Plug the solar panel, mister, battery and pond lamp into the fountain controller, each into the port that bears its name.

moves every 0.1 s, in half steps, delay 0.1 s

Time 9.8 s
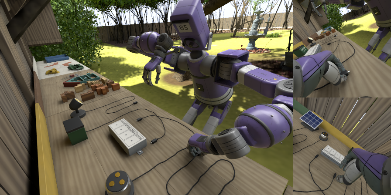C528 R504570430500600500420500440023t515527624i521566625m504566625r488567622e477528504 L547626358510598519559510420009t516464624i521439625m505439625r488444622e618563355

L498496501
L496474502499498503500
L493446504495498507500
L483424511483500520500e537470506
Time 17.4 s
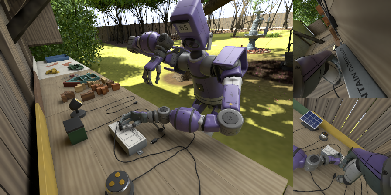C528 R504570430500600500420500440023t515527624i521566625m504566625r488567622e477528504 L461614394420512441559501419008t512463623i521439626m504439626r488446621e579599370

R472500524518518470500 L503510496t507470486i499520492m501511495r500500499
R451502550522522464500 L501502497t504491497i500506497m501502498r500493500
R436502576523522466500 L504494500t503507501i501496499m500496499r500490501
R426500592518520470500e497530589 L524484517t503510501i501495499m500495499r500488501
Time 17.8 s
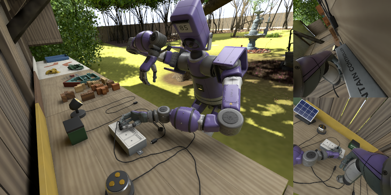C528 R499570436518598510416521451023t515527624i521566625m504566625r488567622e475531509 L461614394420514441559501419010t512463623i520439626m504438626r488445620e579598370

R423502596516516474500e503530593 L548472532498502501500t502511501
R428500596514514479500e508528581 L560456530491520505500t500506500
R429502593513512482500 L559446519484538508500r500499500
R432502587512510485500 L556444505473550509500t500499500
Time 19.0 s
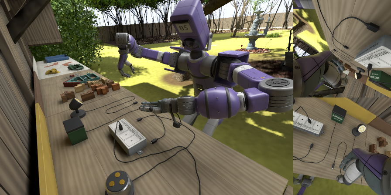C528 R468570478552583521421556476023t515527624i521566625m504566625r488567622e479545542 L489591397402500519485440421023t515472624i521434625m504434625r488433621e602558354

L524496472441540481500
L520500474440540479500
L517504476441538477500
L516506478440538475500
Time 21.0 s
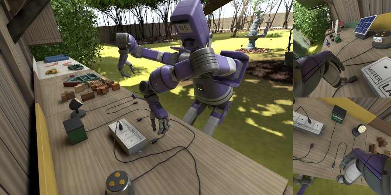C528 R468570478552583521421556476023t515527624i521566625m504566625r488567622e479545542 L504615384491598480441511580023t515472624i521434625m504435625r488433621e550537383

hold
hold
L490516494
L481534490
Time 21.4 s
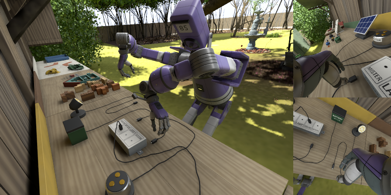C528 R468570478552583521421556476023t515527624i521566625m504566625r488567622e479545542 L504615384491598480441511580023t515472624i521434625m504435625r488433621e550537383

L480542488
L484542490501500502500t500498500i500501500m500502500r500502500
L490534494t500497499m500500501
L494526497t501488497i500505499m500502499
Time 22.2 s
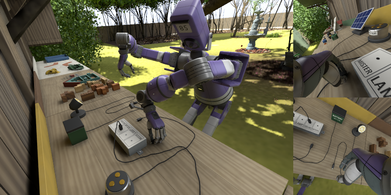C528 R468570478552583521421556476023t515527624i521566625m504566625r488567622e479545542 L499627381490598481441510580015t516466623i521436625m504436625r488435621e546545384

hold
Lt501483494i499512496m500507498
hold
Lt502482493i499513496m501508497r500502500
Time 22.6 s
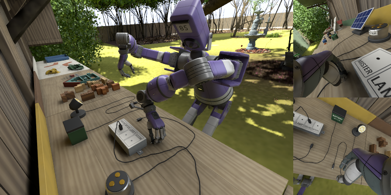C528 R468570478552583521421556476023t515527624i521566625m504566625r488567622e479545542 L499627381490598481441510580010t516462622i521438625m504438625r488440621e546545384

Lt502481492i500514495m501509497
Lt502480492r500502500
L500496500i500515495
L498472501t502479491
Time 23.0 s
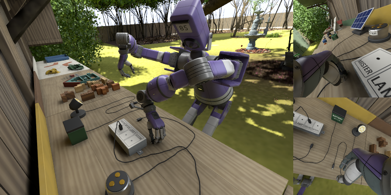C528 R468570478552583521421556476023t515527624i521566625m504566625r488567622e479545542 L499627381490598481441510580010t516462623i521438625m504438625r488442621e546545384

L495446503504498503500
L493430504516488514500
L491428505531476525500
L489434506543468532500
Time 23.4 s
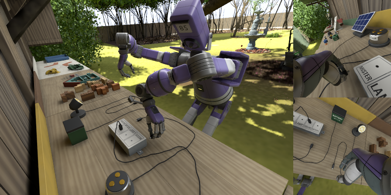C528 R468570478552583521421556476023t515527624i521566625m504566625r488567622e479545542 L498617382486598486437503578009t516463623i521438625m504438625r488442621e550540382

L486440507551464537500
L484446508553464538500e562490454
L480448510555464537500e558498459
L476452515554464535500e554514461
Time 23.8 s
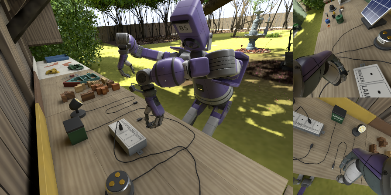C528 R468570478552583521421556476023t515527624i521566625m504566625r488567622e479545542 L494603385461591513425460553009t516463623i521438625m504438625r488442621e563536372

L473458518556464534500
L471460522558464533500
L467464524559464531500
L465466527558464529500
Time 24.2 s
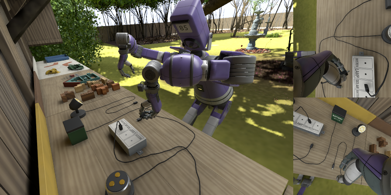C528 R468570478552583521421556476023t515527624i521566625m504566625r488567622e479545542 L487592389433567532431428508009t516463623i521438625m504438625r488442621e573540364

L462470531558466529500
L458472535561464527500
L455474539559466523500e511542490
L450476544561464522500e503544494
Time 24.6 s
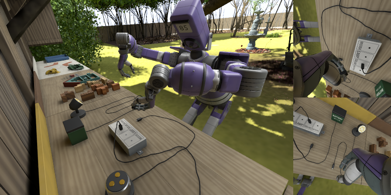C528 R468570478552583521421556476023t515527624i521566625m504566625r488567622e479545542 L478583396413536534452423457009t516463623i521438625m504438625r488442621e579550360

Re503494501 L448480547560464521500e499546498
L442484550561464518500
L440484554559462514500
L438490559556460509500
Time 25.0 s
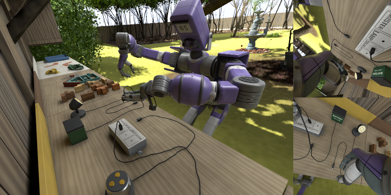C528 R468570478552583521421556476023t515527624i521566625m504566625r488567622e479544542 L466577405402509517480448417009t516463623i521438625m504438625r488442621e578559359

L433494566555458506500
L431500572552454500500i499514495m500510496r500501500e417422549
Re501498502 L431506567546448494500e402394575
L436520555532440488500e396398603
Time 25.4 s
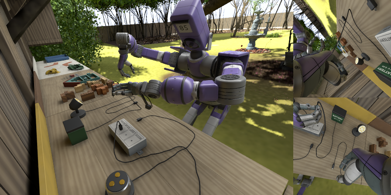C528 R468570478552583521421556476023t515527624i521566625m504566625r488567622e479544542 L451575417401505487513487402009t516463623i521438625m504438625r488442621e566553366

L444538545519436485500e401432614
L462562522507446487500e422496588
L485584497500464491500e455556535
L516590465498482496500t502477490i499515495m501509497r500501500
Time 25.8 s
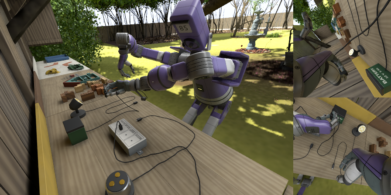C528 R468570478552583521421556476023t515527624i521566625m504566625r488567622e479544542 L440583424416518449553501415009t516463623i521438625m504439625r488443621e546541386

L539582440
L548562432e550560436
L545540439e552544444
L536522452e542522460
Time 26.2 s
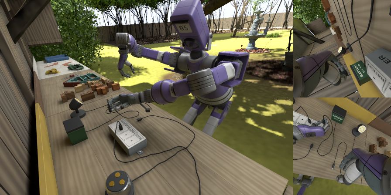C528 R468570478552583521421556476023t515527624i521566625m504566625r488567622e479544542 L446600412421519442559500420009t516463623i521438625m504439626r488443622e550556378

L526512467
L513508482
hold
hold
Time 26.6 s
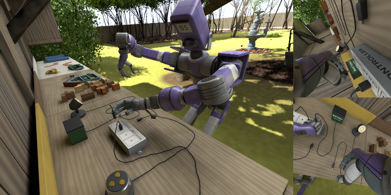C528 R468570478552583521421556476023t515527624i521566625m504566625r488567622e479544542 L452603404421519442559500419009t516463623i521438625m504439626r488443622e557559371

hold
hold
L500508500
L500518500
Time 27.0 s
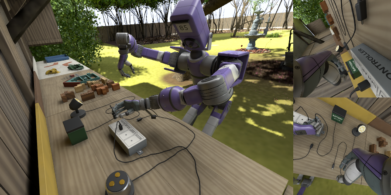C528 R468570478552583521421556476023t515527624i521566625m504566625r488567622e479544542 L452603404421519442559500419009t516463623i521438625m504439626r488443622e557559371

L500524500498500501500
L500524500
L500522500498500501500
L500518500
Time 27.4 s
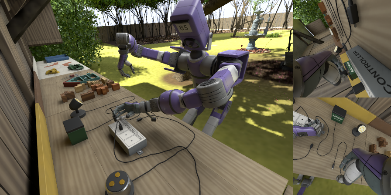C528 R468570478552583521421556476023t515527624i521566625m504566625r488567622e479544542 L452608404421518442559499419009t516463623i521438625m504439626r488443622e557563372

L502516499
L500514500
L500512500
L500510500r500504498
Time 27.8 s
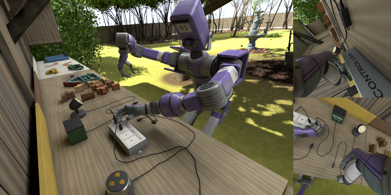C528 R468570478552583521421556476023t515527624i521566625m504566625r488567622e479544542 L452611404421517442559499419009t516463623i521438625m504439626r488443622e557567372

hold
hold
hold
Lt504465481i499522490m500513494r501504499
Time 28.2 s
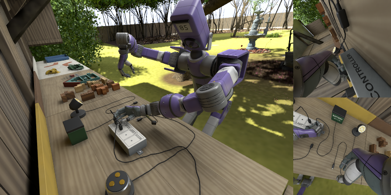C528 R468570478552583521421556476023t515527624i521566625m504566625r488567622e479544542 L452612404421517442559499419009t516463623i521439625m504439626r487444621e557568372

L500506500t505460477i499526488m500515493r501505498
L499512498t506460476
L499516498t506459475i501526488r501505498
L501522497i499527488m502515493e496510505
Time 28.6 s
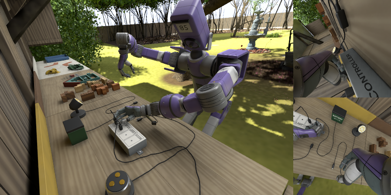C528 R468570478552583521421556476023t515527624i521566625m504566625r488567622e479544542 L452613404421517442559499419008t516463623i520439625m503440625r488445621e557568372

L501528497
L503530496
L503532494
L503532494t507458475i498527487m501517493
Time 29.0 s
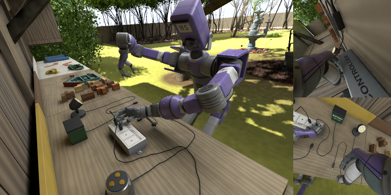C528 R468570478552583521420556476023t515527624i521566625m504566625r488567622e479544542 L452614404420515442559500419008t515462623i522439625m504439626r488444621e557570372

hold
hold
hold
R481500485492496515500 L502520495t509459476i500528487m503518492
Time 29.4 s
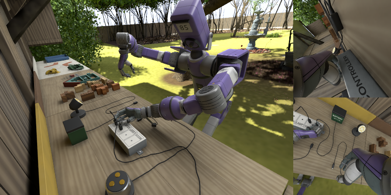C528 R469570478552583521420556476023t515527624i521566625m504566625r488567622e479544542 L452615404420515442559500419008t512462623i520439625m502439626r488443621e557570372

R465502471480488531500 L501510497t507469484i500521491m502513494r500502498
R456504458471480544500 L501502497t504491496i501507497m501503497r500496500
R449504450468472555500 L505494502t502508501i501497500m500496499r500493500
R452504446465464559500 L526480516t502510502i502495500m501495499r500491501e505476493
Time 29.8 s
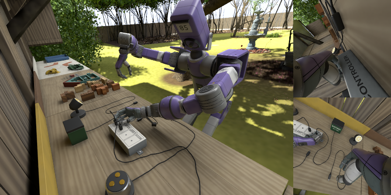C528 R461571472532594513414534463023t515527624i521566625m504566625r488567622e480545544 L452615404420517442559499419009t513463623i519438625m503439626r488442621e557569372

R458506445464458561500 L552464527t501511502i501496500m501496499e516462483
R468508447467454562500 L567438517t500506501
R473512444470450560500 L574420495t500501500i501500500m500499500
R481516445472448559500 L576416468i500501500m500501501e575432457
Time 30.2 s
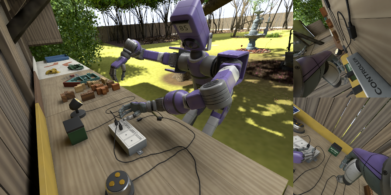C528 R450573460486599491426483435023t515527624i521566625m504566625r488567622e483552552 L462607408421517442559499419025t515473625i521433625m504433625r488434622e561562368

R490518446476446562500e515522524 L577422444e596436455
R501518450481444564500 L577434427m500501500e615450456
R509520452485442562500 L575448414e629468463
R515526459489444562500 L574462408e637486472
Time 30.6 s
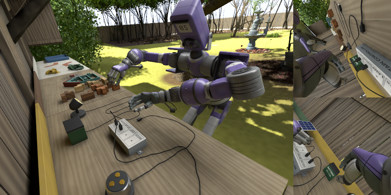C528 R446575447453580462474447420023t515527624i521566625m504566625r488567622e487557558 L479590397421517442559499419023t515472624i521434625m504434626r488433622e582549359

R519528463494444566500 L575468401e642500483
R526528467500444565500 L574478399e642510496
R529526469504448565500 L570486401e625520507
R530526475506448564500 L565492408
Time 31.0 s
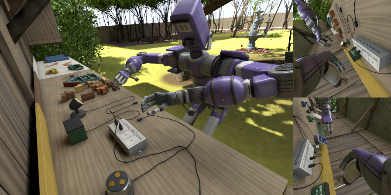C528 R450580437443551436536446424023t515527624i521566625m504566625r488567622e487561558 L496583376420517442559499419023t515472624i521434625m504434625r488433622e612548355

R529528478509446565500 L559494413
R529528483513448565500 L548498428
R528526485517448563500 L534500449
R528526488520448561500 L518500473
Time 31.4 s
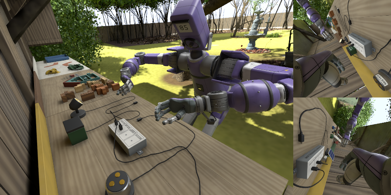C528 R457584432452529417582482446023t515527624i521566625m504566625r488567622e483560552 L509581358420517442559499419023t515472624i521434625m504434625r488433622e633555359

R526526489523448562500
R525526492527448560500 L499500498
R523524493530448559500 L500500500
R523522493532448558500
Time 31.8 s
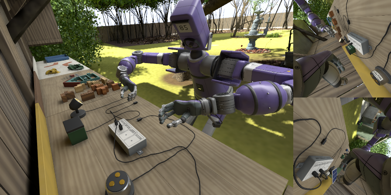C528 R464590429476526407594532484023t515527624i521566625m504566625r488567622e478556544 L511581354421517442559499419023t515472624i521434625m504434625r488433622e636556360

R523522493537448558500
R521520496539450554500
R521520496542448555500
R521520496543448552500
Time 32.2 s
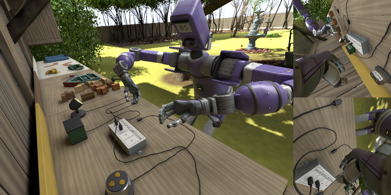C528 R470596428498545411568566532023t515527624i521566625m504566625r488567622e474547532 L511581354421517442559499419023t515472624i521434625m504434625r488433622e636556360

R520518494544450550500
R521518496548450549500e508442402
R522520495550452549500e517442397
R522520495552452548500e516468395
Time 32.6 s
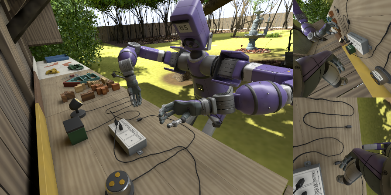C528 R474601428506573432520566573023t515527624i521566625m504566625r488567622e474535513 L511581354421517442559499419023t515472624i521434625m504434625r488433622e636556360

R522522495552450548500e519484393
R521526496552450545500e529486391
R521526498552454540500e540486389
R521526501547460534500e538498404
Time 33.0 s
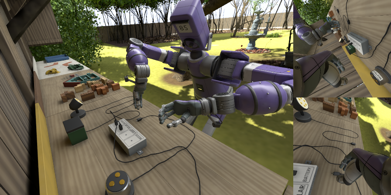C528 R478607429495594466470531590023t515527624i521566625m504566625r488567622e479530489 L511581354421517442559499419023t515472624i521434625m504434625r488433622e636556360

R519528502539466527500e524526425
R518530504532476517500e514530448
R516530505522484509500e512522462
R509518504e506514481
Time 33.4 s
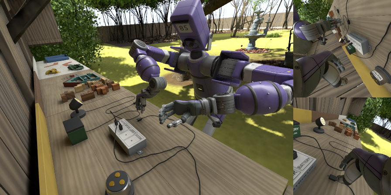C528 R482613430480598493444494583023t515527624i521566625m504566625r488567622e485533472 L511581354421517442559499419023t515472624i521434625m504434625r488433622e636556360

R504506503503498501500
hold
hold
hold
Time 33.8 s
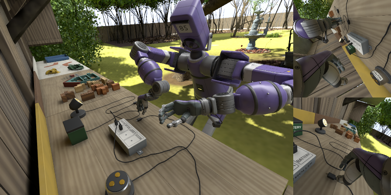C528 R483615431478598497441489580023t515527624i521566625m504566625r488567622e486535470 L511581354421517442559499419023t515472624i521434625m504434625r488433622e636556360

R492516493
R484532486
R484542486
R487542489t500502500i500498500m500498500r500498500
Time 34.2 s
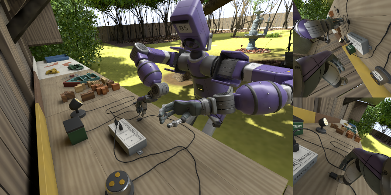C528 R482619429478598497442489580023t515527624i521566625m504566625r488567622e485537469 L511581354421517442559499419023t515472624i521434625m504434625r488433622e636556360

R492534493t500507498i500497499m500498499
R495524496t500502500i500499500m500499500
R499514498t500506498i500497499m500498499
Rt501513497i500493499m500496499
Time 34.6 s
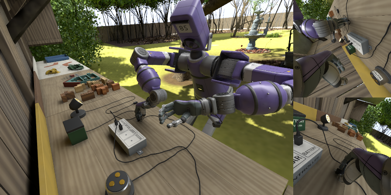C528 R480626428478598497441489580017t515532623i521564625m504564625r488565622e485543466 L511581354421517442559499419023t515472624i521434625m504434625r488433622e636556360

Rt502516495i500491497m500495498r500495500
Rt503521492i499488496m500493498
Ri499488495m500493497r500495500
Rt502520491i499486495m500492497r500495500
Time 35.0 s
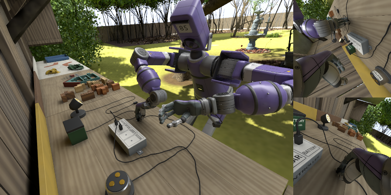C528 R479626428478598497441489580010t516537622i521562624m504562625r488562622e485543466 L511581354421517442559499419023t515472624i521434625m504434625r488433622e636556360

Rt502520491m501492497
R499502498499500498500i500485495
Rt502520492
hold
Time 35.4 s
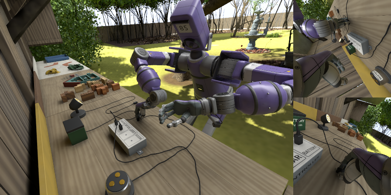C528 R479626428479598498441489580009t516537622i521562625m504562625r487559622e485543466 L511581354421517442559499419023t515472624i521434625m504434625r488433622e636556360

R502502499
R502488499497500499500
R501464497495502498500
R497440495482510491500t502520493i499488496m500492498r500498500
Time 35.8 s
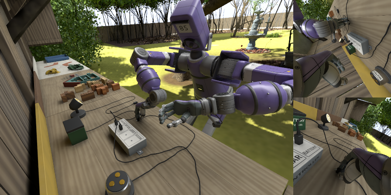C528 R479625428479598497441490580009t515537623i522561625m505562625r488558622e485542467 L511581354421517442559499419023t515472624i521434625m504434625r488433622e636556360

R496426493462518479500t502515495i499490497m500494498
R494424489449526470500t502516494i499489497m500493498e468458595
R494430483447528467500t502520492i499487496m500492497
R492436472449528461500t501517493i499488496
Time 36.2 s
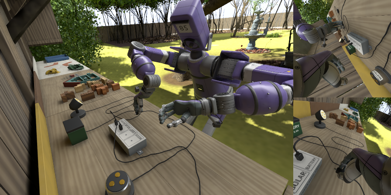C528 R479611425491596474453519586010t516537623i521561625m505562625r487557622e480534481 L511581354421517442559499419023t515472624i521434625m504434625r488433622e636556360

R492444466449530459500t501516494i499489496r500498499
R491452462453530457500t502519493i499487496
R493458456454532454500t502522491i499486495m500491497
R493468452457532452500t502524489i499484494
